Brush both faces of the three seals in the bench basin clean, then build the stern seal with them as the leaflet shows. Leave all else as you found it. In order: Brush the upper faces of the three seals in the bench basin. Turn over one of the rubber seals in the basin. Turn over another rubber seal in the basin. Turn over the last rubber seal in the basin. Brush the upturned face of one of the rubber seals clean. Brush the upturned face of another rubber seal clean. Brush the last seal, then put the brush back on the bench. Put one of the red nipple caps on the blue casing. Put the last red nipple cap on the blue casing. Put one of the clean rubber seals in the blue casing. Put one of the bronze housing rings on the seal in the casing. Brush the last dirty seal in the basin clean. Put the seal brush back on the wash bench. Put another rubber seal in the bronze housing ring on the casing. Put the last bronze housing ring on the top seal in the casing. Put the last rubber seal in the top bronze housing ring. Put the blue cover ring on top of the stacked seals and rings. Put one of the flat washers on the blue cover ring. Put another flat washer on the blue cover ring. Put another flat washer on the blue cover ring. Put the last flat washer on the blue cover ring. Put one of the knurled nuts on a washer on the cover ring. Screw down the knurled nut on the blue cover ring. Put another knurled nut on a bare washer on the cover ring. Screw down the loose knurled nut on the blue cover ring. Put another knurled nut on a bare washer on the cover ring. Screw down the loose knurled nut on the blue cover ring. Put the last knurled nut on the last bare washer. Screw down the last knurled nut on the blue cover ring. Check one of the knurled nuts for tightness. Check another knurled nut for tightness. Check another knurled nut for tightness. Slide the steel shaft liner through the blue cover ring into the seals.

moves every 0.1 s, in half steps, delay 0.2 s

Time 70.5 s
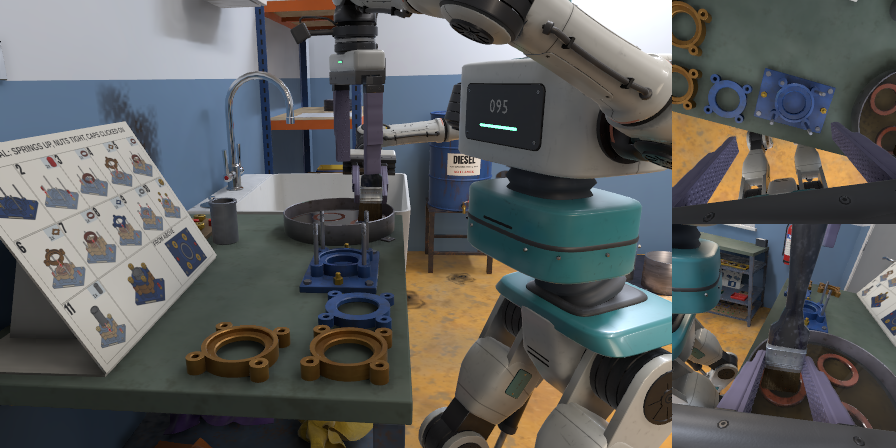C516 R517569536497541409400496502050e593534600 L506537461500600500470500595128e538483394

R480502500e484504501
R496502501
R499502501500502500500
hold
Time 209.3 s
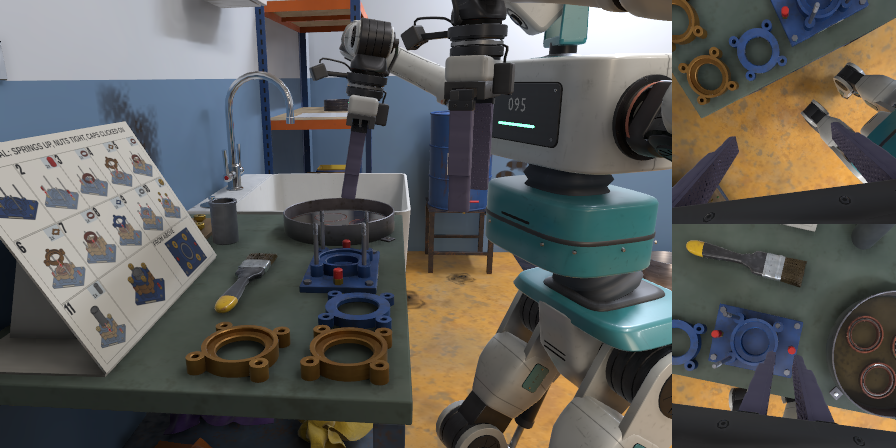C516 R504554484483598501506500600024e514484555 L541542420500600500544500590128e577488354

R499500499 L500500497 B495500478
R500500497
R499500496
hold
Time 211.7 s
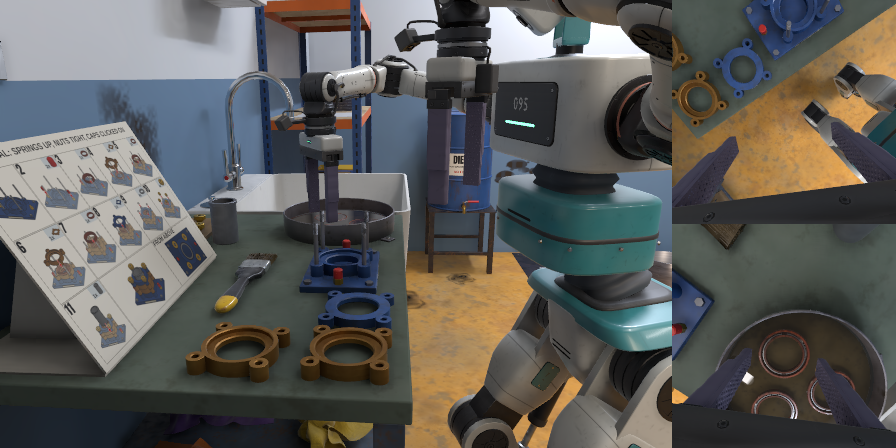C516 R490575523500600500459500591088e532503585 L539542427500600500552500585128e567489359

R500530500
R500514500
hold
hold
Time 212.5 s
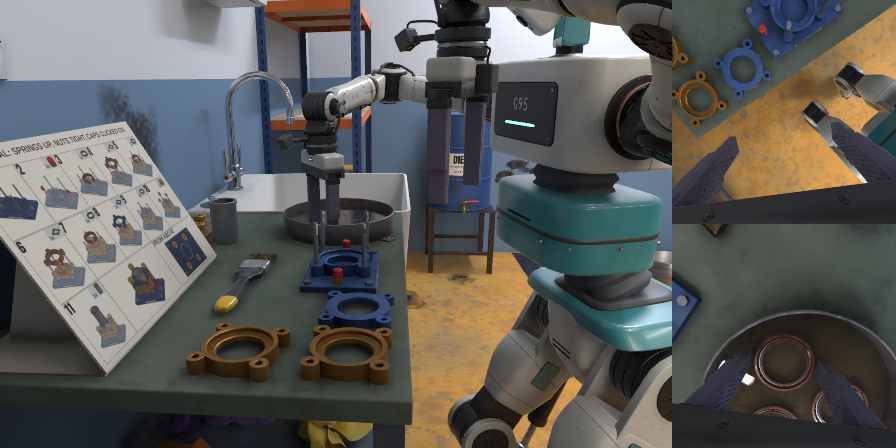C516 R490584524499600500460500591088e532507586 L539542427500600500552500585128e567489359

hold
hold
hold
hold
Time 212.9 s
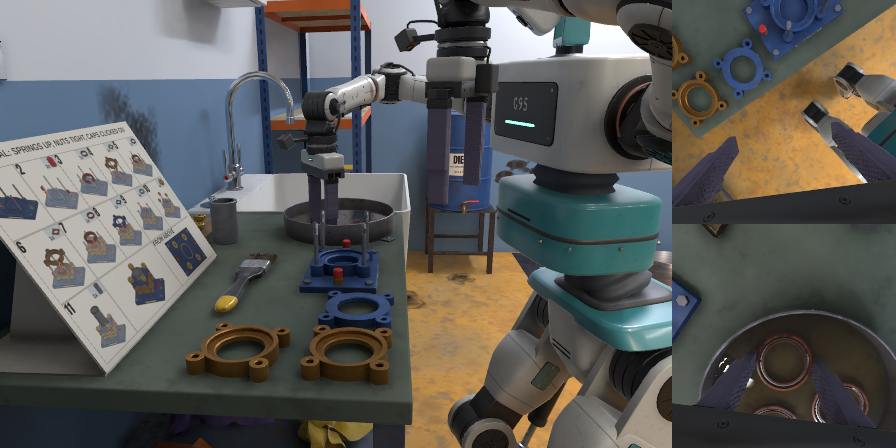C516 R490583524499600500460500591074e532507586 L539542427500600500552500585128e567489359

R499454499 L463516485500518500500
R499414496 L431530472500534500496
R500436494 L452524477500524500500
L486508491
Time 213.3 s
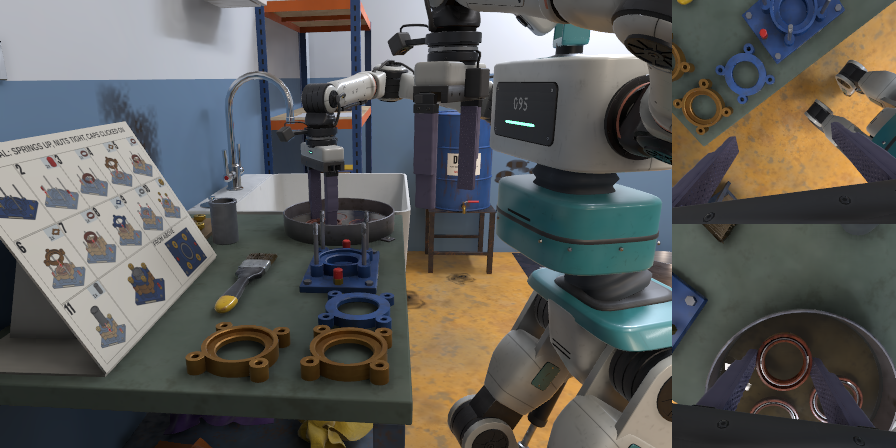C516 R490577523499600500460500591074e532505586 L533544425500600500560500580128e566490359

hold
R500500500 L500500500500500500500
hold
hold
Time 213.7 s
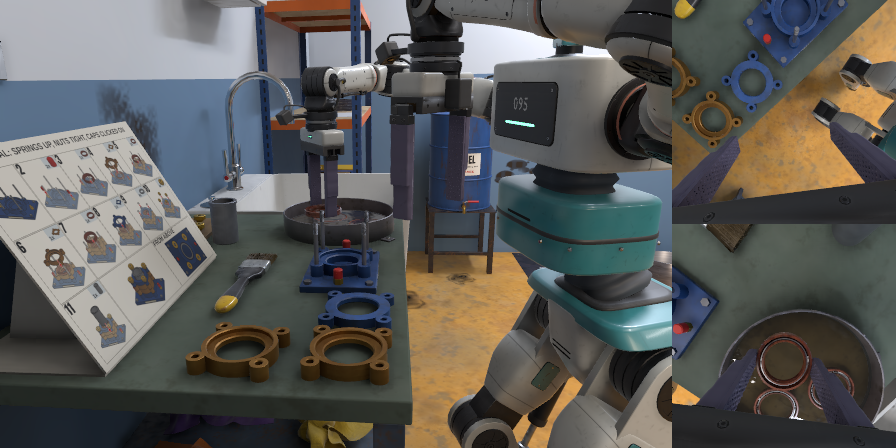C516 R490572523499600500460500591074e532503585 L530546423500600500565500576124e565493359

hold
R505468479500506500500 L466514488500516500500
R508438453500514500500 L433530473500534500500
R511444425501520499500 L419538465500540500500
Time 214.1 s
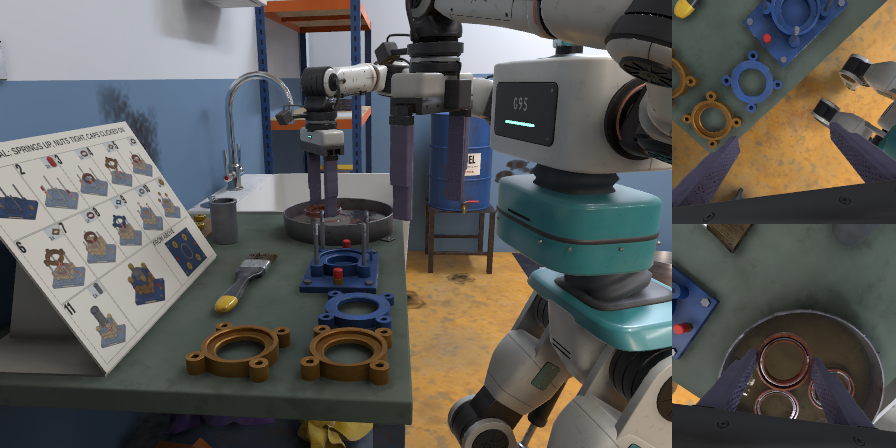C516 R490572523500600500460500591074e532503585 L530546423500600500565500576124e565493359

R516466407501524499500 L419538465499542501497
R517476400500526500500 L417538466499542501500e479518512
R517476400500528500500e473470423 L417536466499540501500
R517474400499528499500e479468418 L416536465500540503495
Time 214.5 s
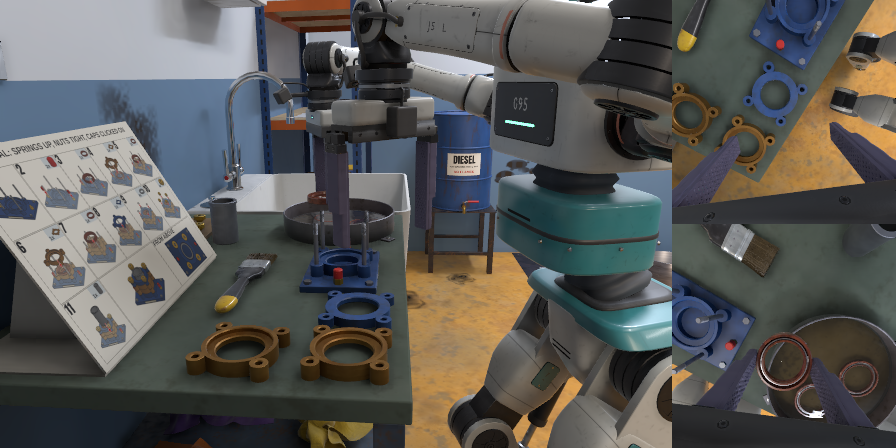C516 R493560505500600501476499597074e527496574 L511555416501600500586499551124e560500360

R516474398499526501500 L416538465500540503496
R517476397499526501500 L416538465500542503500
R517482403500524500500 L417536466500542503500
R513518421500520500500 L417536466500540503500
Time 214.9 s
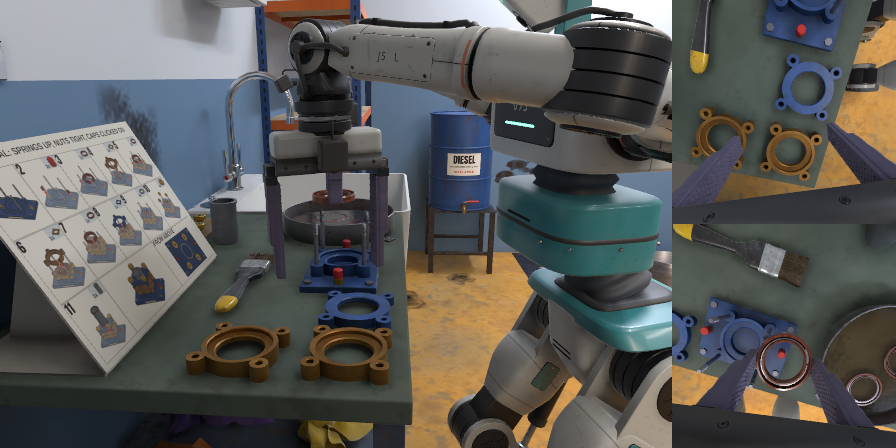C516 R497555482500600501496499600074e521490556 L493563408501600500597499522117e554504364

R509556444497514500500 L417538466500540503497
R503586472497508500500 L417542469497540503500
R502594493 L424540470497536503500
R501564501 L455526482500522503500
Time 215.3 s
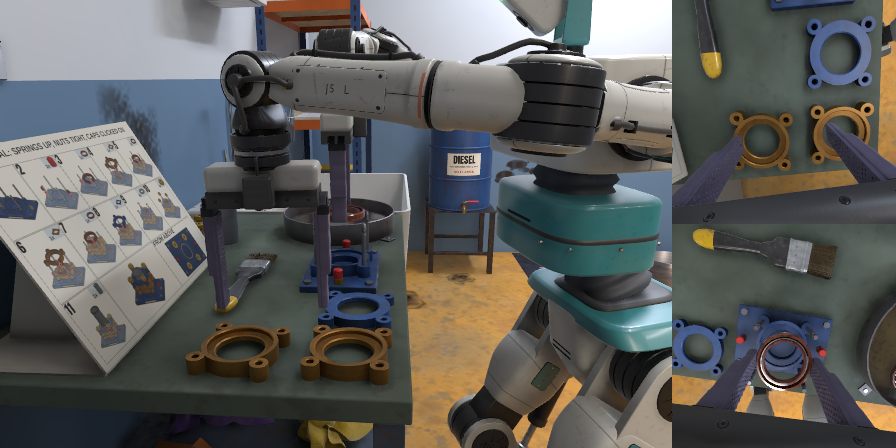C516 R499559467500600501510499600074e519490539 L477570401501600501600499495114e546509373

R500526500
R500506500 L496498499499502504500
L497498500
hold
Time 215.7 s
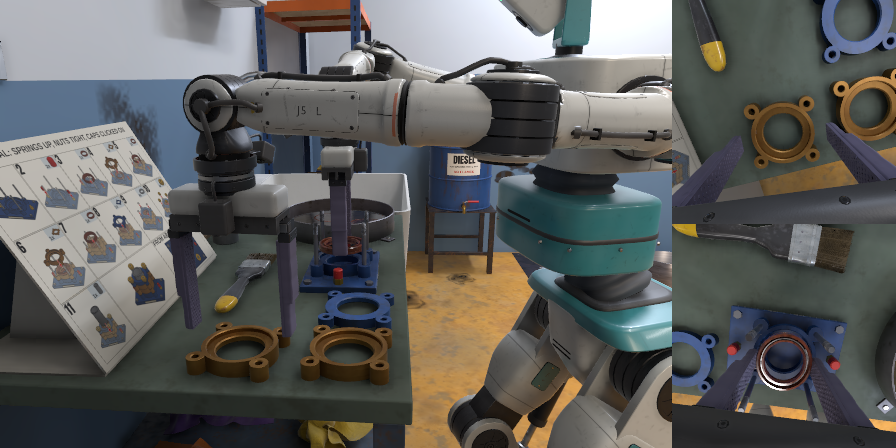C516 R499573466500600500511500599074e517496539 L467576397501600501597500478114e540513381

hold
hold
hold
R500508500 L499516499
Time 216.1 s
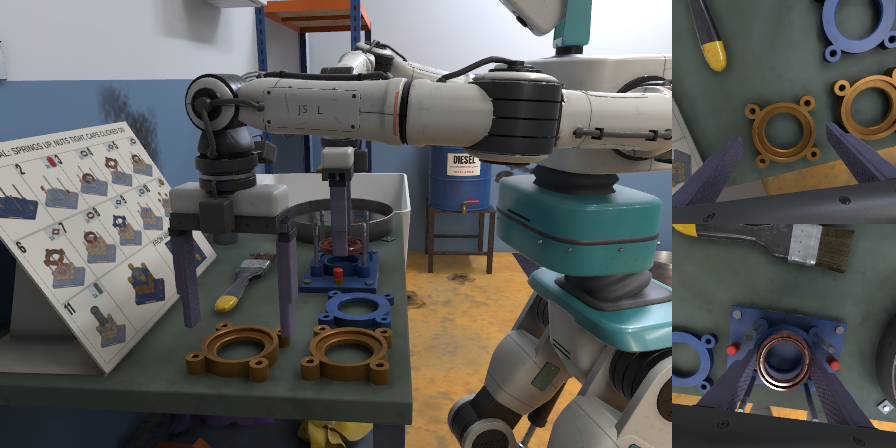C516 R499573466500600500511500599074e517496539 L467576397500600500597500477114e540513381

R501518499 L499532496500498500500e497510500
R501520499 L500538497e499510499
R500512500 L500532500
R500506500 L500522500
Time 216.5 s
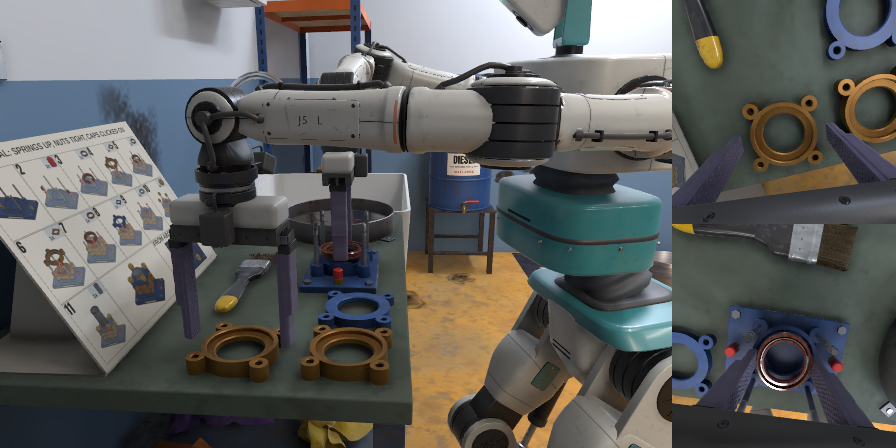C516 R499575466500600500511500599074e516497539 L467579396500600500598500478114e540514381

R500502500 L500510500
L500504500
hold
L500500500500500500460
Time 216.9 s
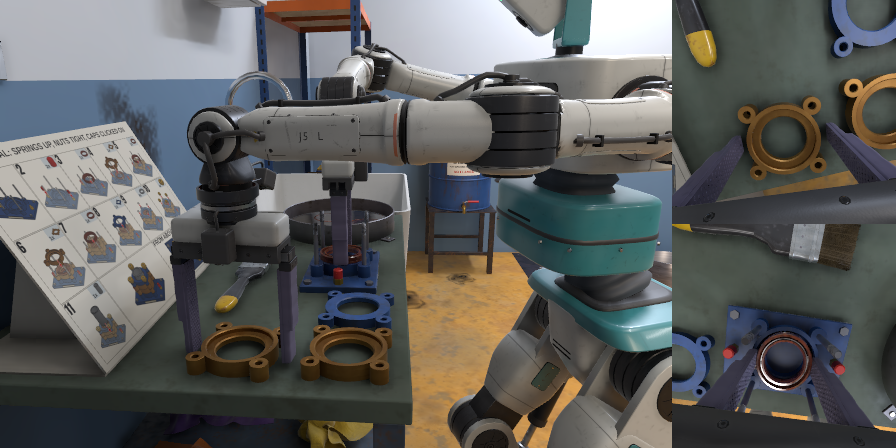C516 R499577466500600500511500599074e516498539 L467584396500600500598500478114e540516380

L500500503500500500460
L501500501500500500460
L500500500
L499500499500500500460
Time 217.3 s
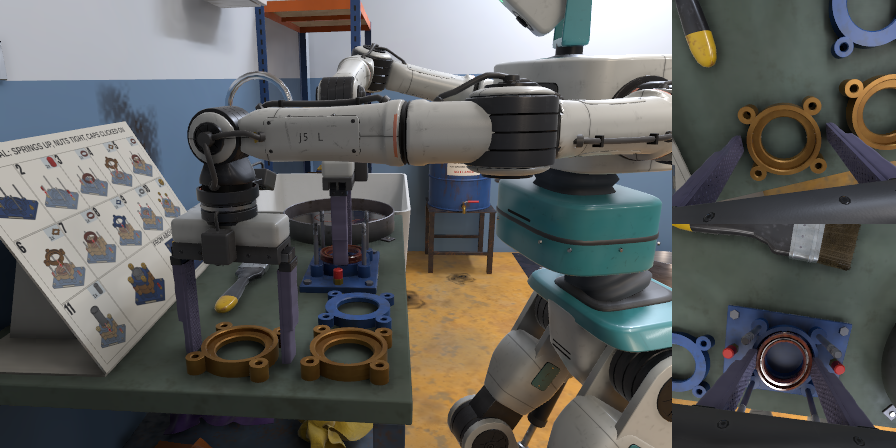C516 R499577466500600500511500599074e516498539 L467584397500600500598500478112e540516381

L500500500500500500490
L500500500500500500490
L500500500500500500490
hold
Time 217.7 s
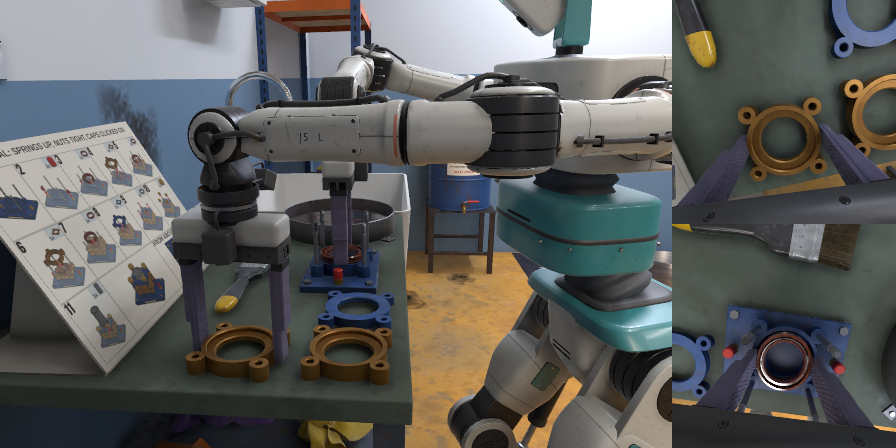C516 R499577466500600500511500599074e516498539 L467584396500600500598500478094e540516380

hold
hold
hold
R500500500501500501515
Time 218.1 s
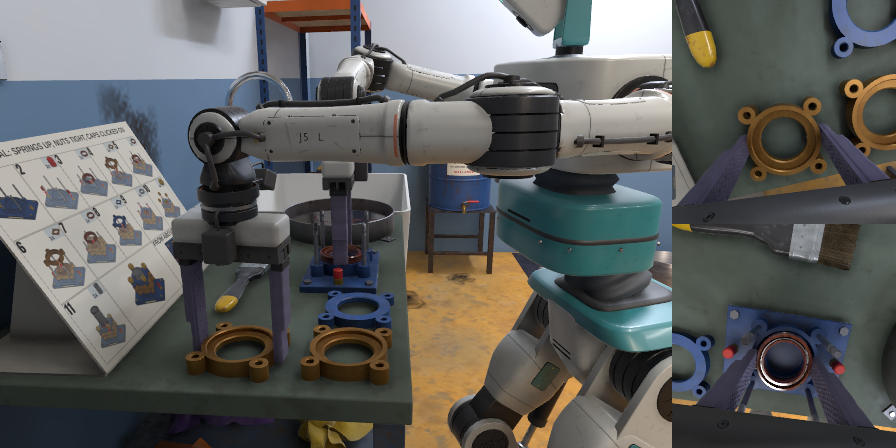C516 R499577466500600500511500599074e516498539 L467584396500600500598500478094e540516380

hold
R500500500500500500500
hold
hold
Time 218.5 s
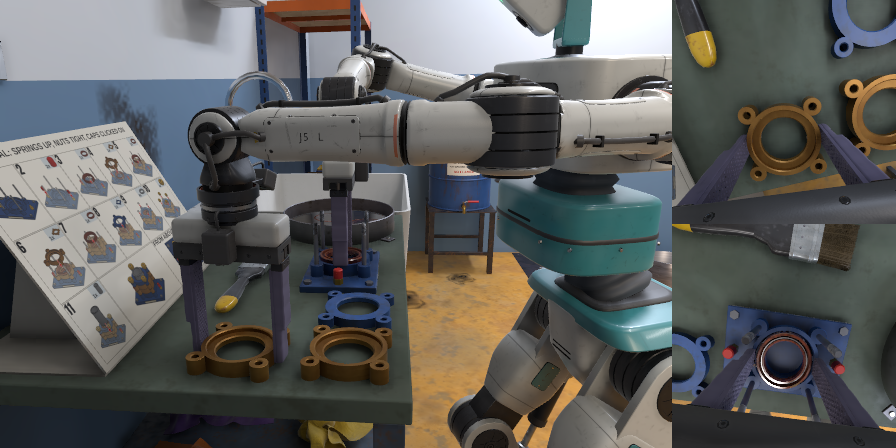C516 R499577466499600500511500599088e516498538 L467584396500600500598500478094e540516380

hold
R501478504 L500476500
R503438511 L500436500
R508426537500502500500 L500400506
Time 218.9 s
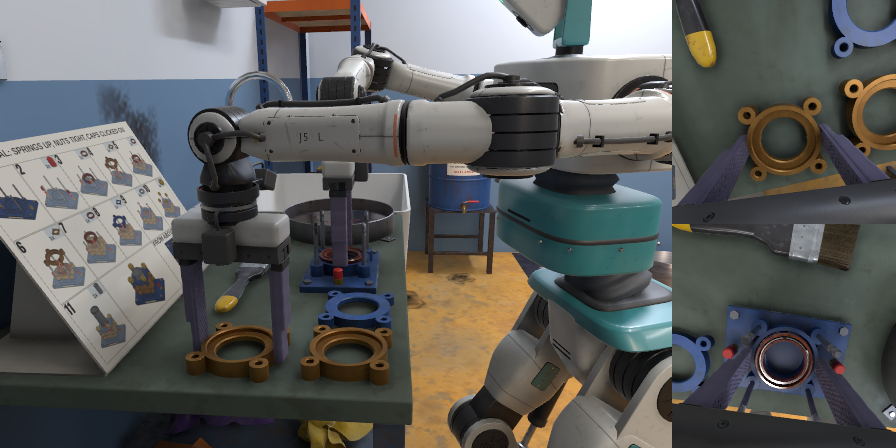C516 R499576466500600500511500599089e516498538 L467584396500600500598500478094e540516380

R516452574500506500500 L507390516
R521478597500508500500e521480594 L516410537500498500500e504454507
R522488604501508499500e528488598 L529444564500496500500e506466497
R524490602501508499500e532496597 L540468581500496500500e506480497
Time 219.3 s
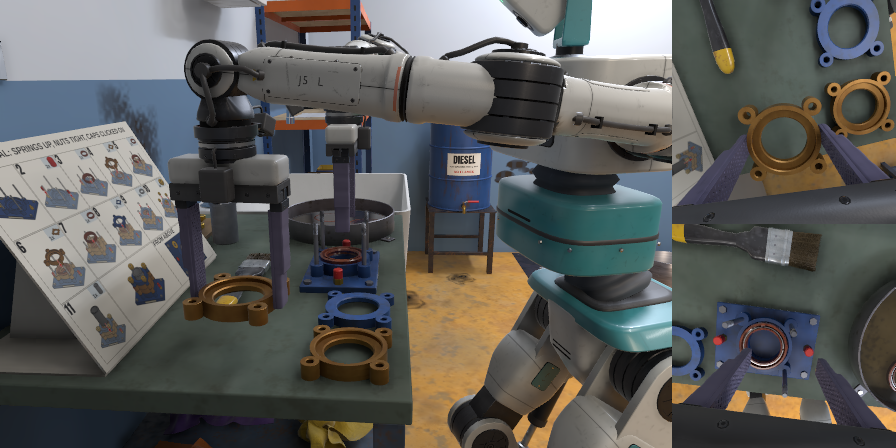C516 R502564478499600500514500599089e519492548 L468565399500600500598500479094e540509382

R521490602501508499500 L542478587500496500500e503486500
R521494602501508499500 L542480590500496500500e497488508
R522502604501506499500 L542480593501496499500e494488517
R522516601501506499500 L544482591501496499500e491488522
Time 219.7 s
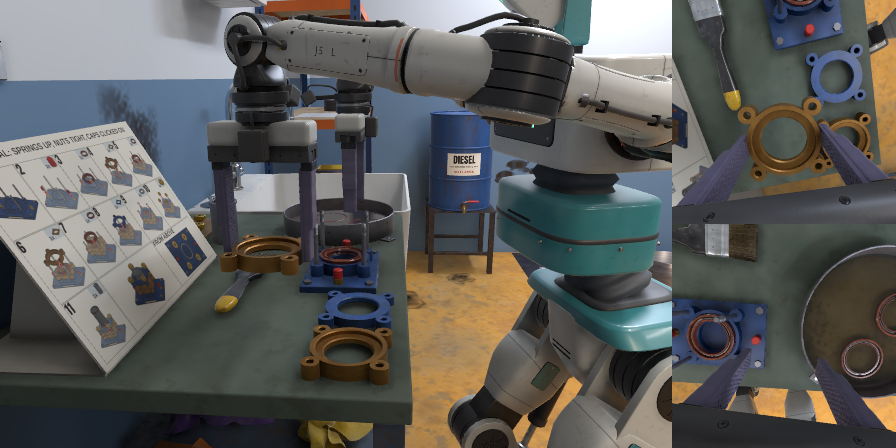C516 R506562500499600500520501598089e526491570 L476559416499600499598500482094e542503381

R521530597501508499500 L542482590501496499500e491488525
R518538594501508499500 L542482590500496500500e488484534
R521542594501508499500 L542480590500496500500e488484537
R517534572 L542480590501496499500e488488539
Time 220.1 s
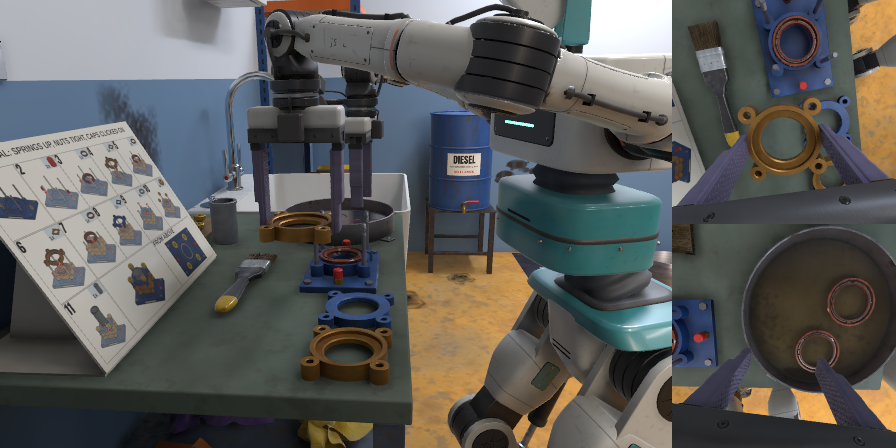C516 R511567522500600499525501597089e538496590 L485555437500600500599500485094e540501385

R508516531 L542482590501496499500e489486544
L540494584500496500500e489488546
R500500500 L535510577500496500500e489496544
L527518557e492504530
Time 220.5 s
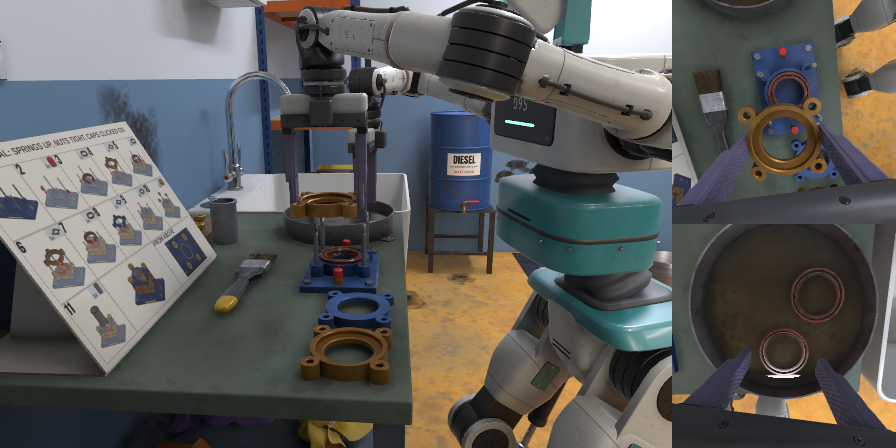C516 R514572534500600499527500596089e549503601 L495552457500600500599500489094e537498395

L514514526e496506513
L503506503e500504497
Le500502497
hold
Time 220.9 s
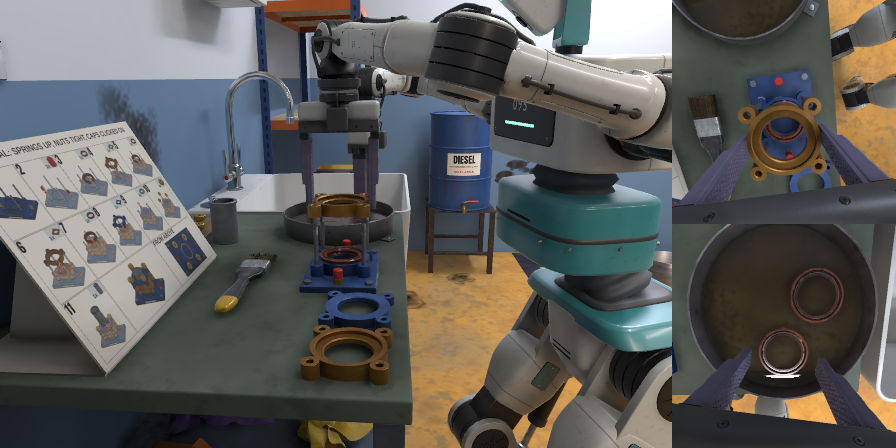C516 R514572534500600500527500596089e549503600 L499556467500600499599500490094e535498402

hold
R476484473507474499496 L510480470
R453472445511446497492 L525466440
R443480427514434495500 L531472420e530488421
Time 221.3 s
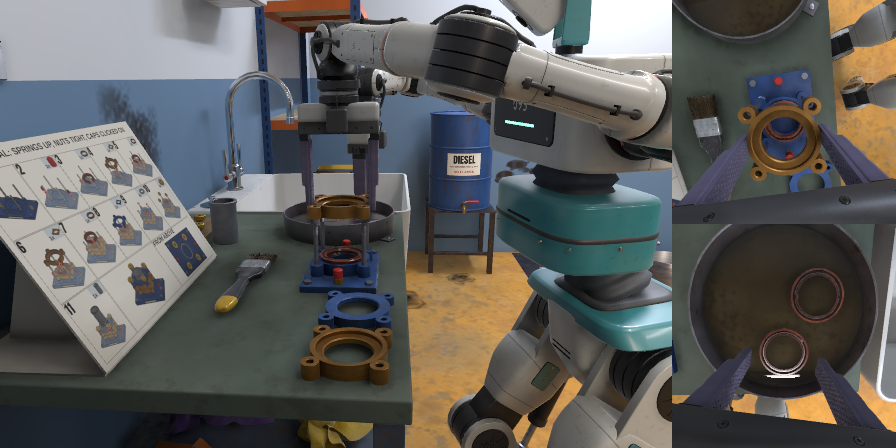C516 R513572534500600501525499597089e549503600 L500556466500600500599499490094e535498401

R440494427514430492489 L534486417e535494419
R438504427514426489500 L535492416e540500420
R436508425513426487500 L535492416e542506423
R436508422512428486500 L535492416e547506427
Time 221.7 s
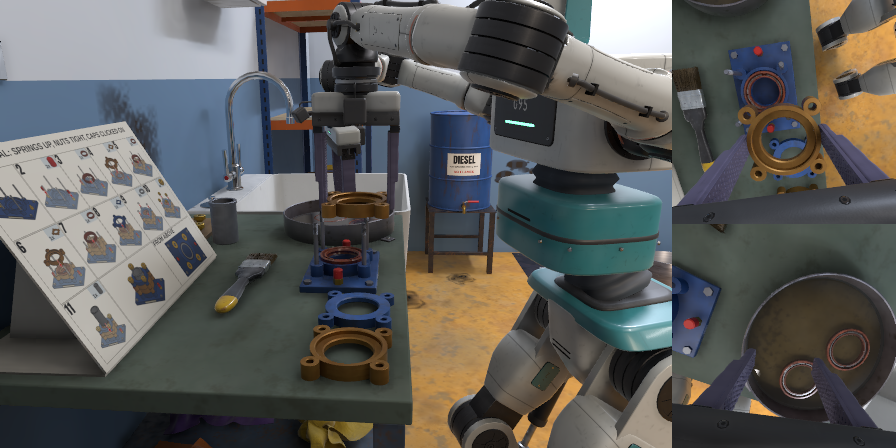C516 R500569518503599513473489596078e531496581 L506552448500600500600500490094e541497386

R436510425512428483496 L533494421e546506436
R435510427513428482500 L521498452
R436510428512430480500 L507502485
R443510435509438480500 L500502500
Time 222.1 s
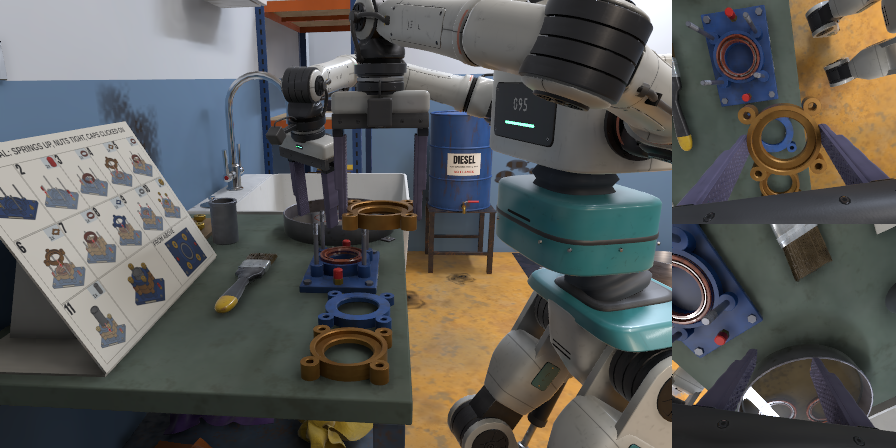C516 R486571501506597525425488565074e518498554 L514551431500600500600500490094e551498369

R449508444507446482500
R460506455507454485500
R478504477504474493500
hold
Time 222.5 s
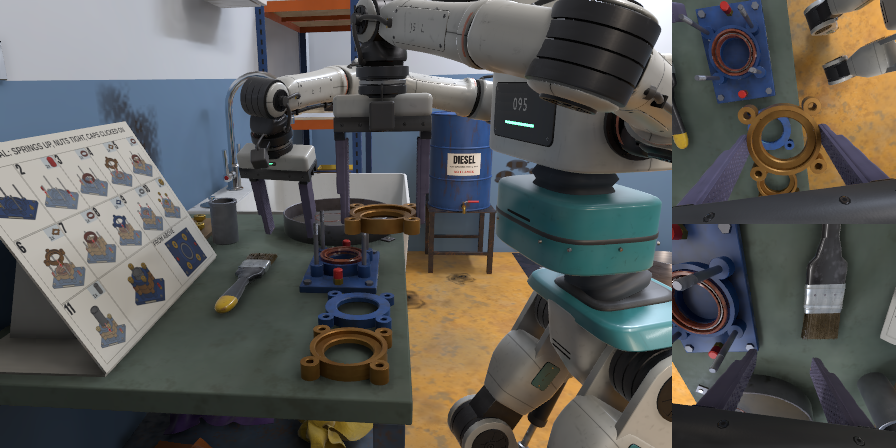C516 R474572487508593535403499525074e516504525 L514552430501600500599499490094e552499368

R496498504
hold
hold
B502500502
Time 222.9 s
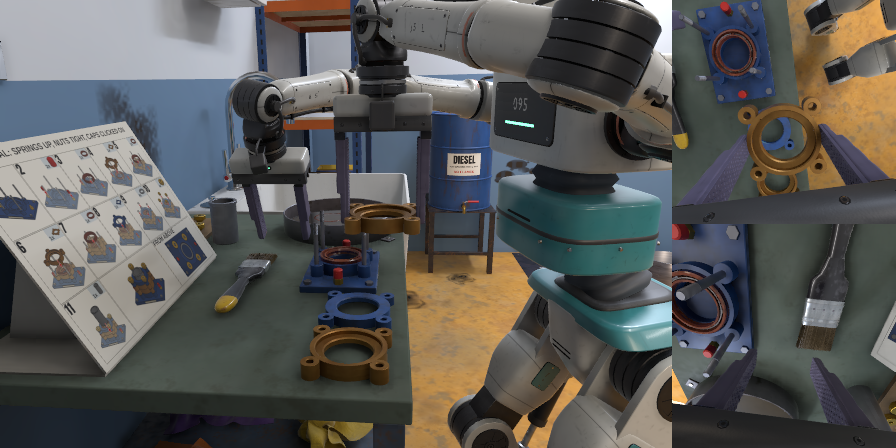C516 R472573485507593537402501518074e517507517 L514552430500600500599500490094e552499368

B512500508
B525500517
B532501522
B527501519
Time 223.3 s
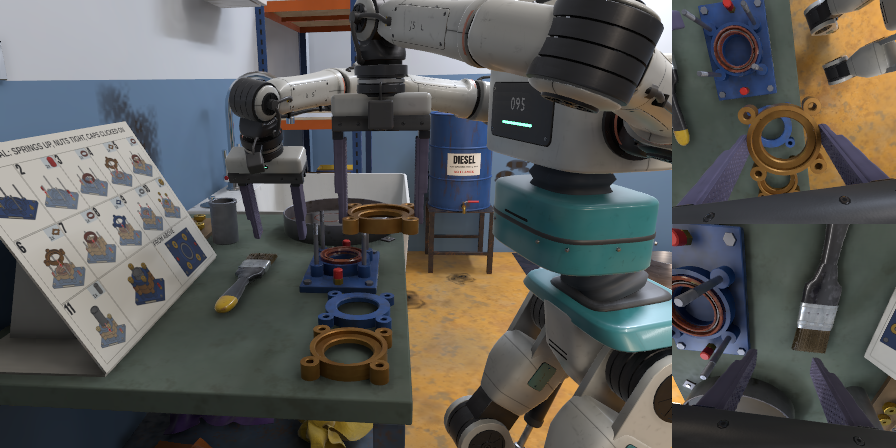C516 R471572484506593537401500517074e515506516 L513552429500600500600500491094e552499367

B513500510
hold
hold
hold
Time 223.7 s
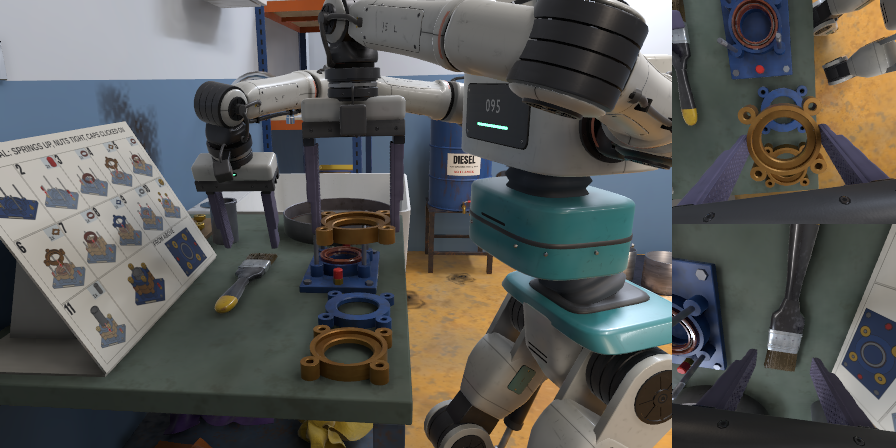C516 R459573474505593537401501512074e502506509 L504553422501600500600499496094e547499362

hold
hold
hold
R500512500
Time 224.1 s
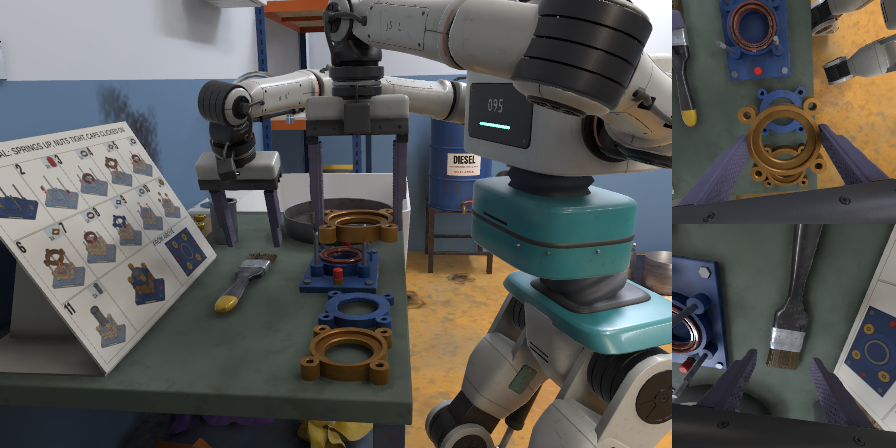C516 R460573475505593537401500512074e503506509 L505552422500600500600500496094e547499362

R499522501
R499516501
hold
hold
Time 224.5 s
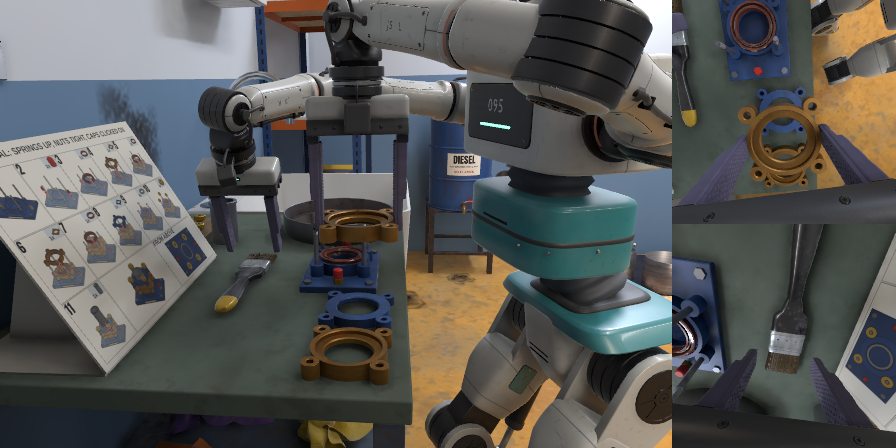C516 R460576475505593537401500512074e502508509 L505552422500600500600500496094e547499362

hold
hold
R501528499
R501552499
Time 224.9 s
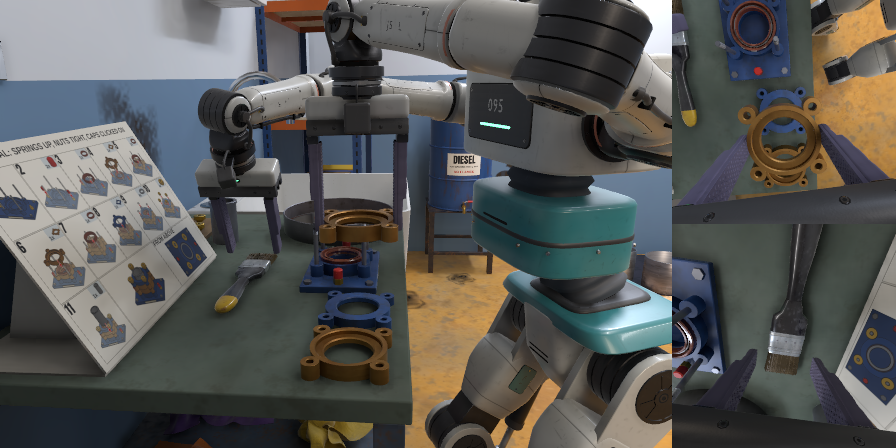C516 R460576475505593537401500512074e502508509 L505552422500600500600500496094e547499362

R500542500
R500518500501500501500
R500504500
hold
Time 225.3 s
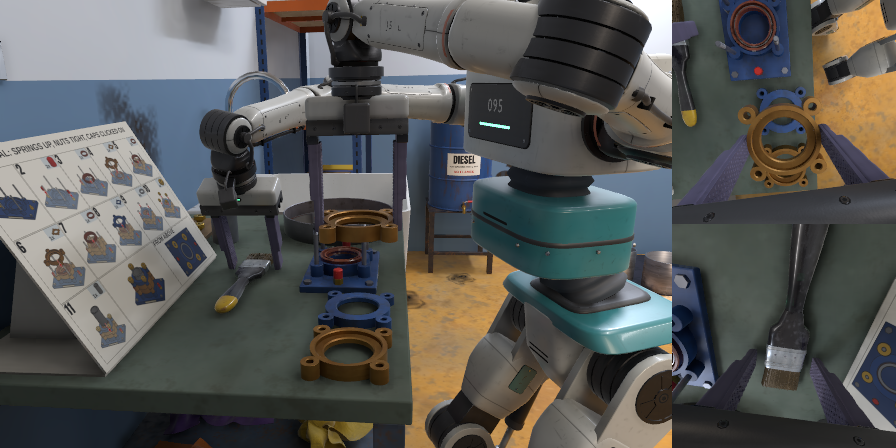C516 R460584475505593537401500512074e502512509 L505552422501600500600499496094e547499362

R500500500500500500460
R500500500500500500460
R500500500500500500460
hold
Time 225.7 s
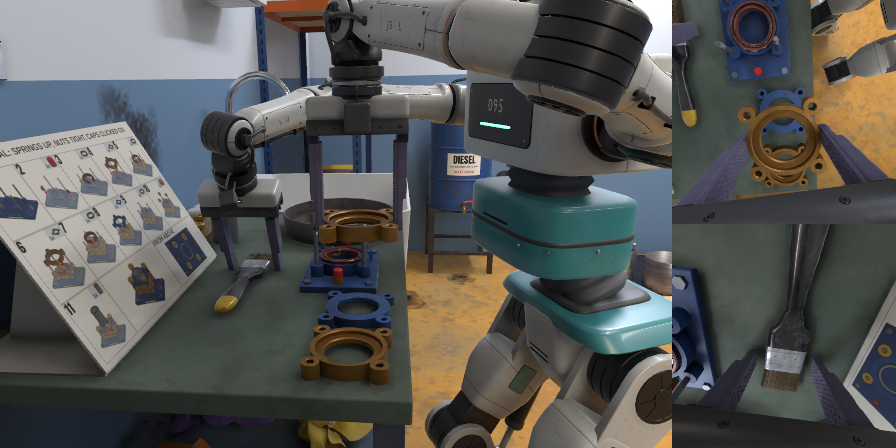C516 R460584475504593538401500512074e502512508 L505552422500600500600500496094e547499362

R500500500500500500460
R500500500500500500460
R500500500500500500490
R501500501500500500490
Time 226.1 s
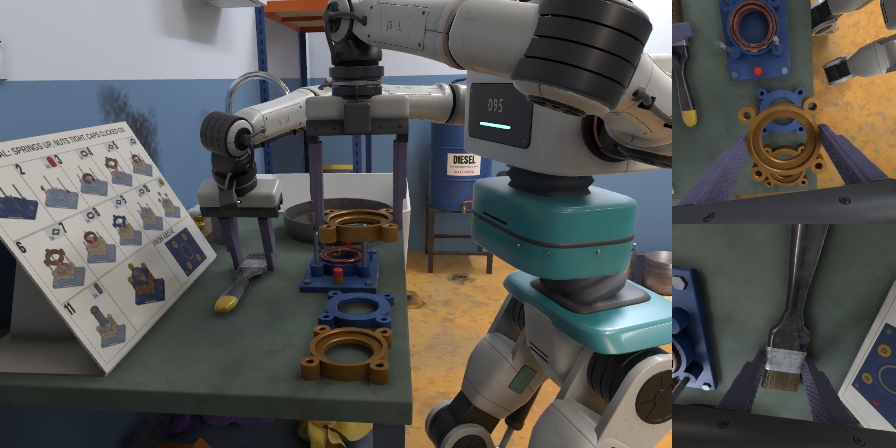C516 R460584475504593538401500512050e502512508 L505552422500600500600500496094e547499362

R501500501500500500490
hold
hold
hold
